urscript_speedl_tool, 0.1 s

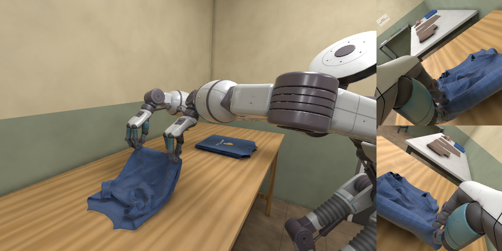R -232 301 813, -6 99 -9, -56 -11 -82, 0, tips 21 47 153, 30 66 155, 6 63 153. L -57 304 686, -6 99 -9, 58 11 81, 2, tips 21 -38 154, 34 -57 153, 5 -62 154. Base. Camera 454, 0 24 97, 100 0 0

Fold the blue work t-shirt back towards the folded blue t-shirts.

speedl(in_tool([0.003, 0.032, -0.061, -0.10, 0.02, 0.03]), a=5) # right
rq_move(255) # right
set_thumb([0.000, 0.000, 0.000]) # right
set_index([0.000, 0.000, 0.000]) # right
set_middle([0.000, 0.000, 0.000]) # right
speedl(in_tool([-0.001, -0.034, -0.048, 0.00, 0.00, 0.00]), a=5) # left
rq_move(255) # left
set_thumb([0.000, 0.000, 0.000]) # left
set_index([0.000, 0.000, 0.000]) # left
set_middle([0.000, 0.000, 0.000]) # left
set_base([0.000, 0.000, 0.00])
